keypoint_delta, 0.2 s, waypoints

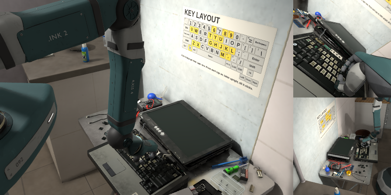R -3 657 635, -4 100 7, 81 -1 59, 5, tips 18 31 106, 18 60 108, 7 43 69. Base. Camera 695, 0 51 86, 100 0 0

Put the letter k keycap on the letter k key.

R499505500506499502499499497t500501499i500497499m500500500 B500500500
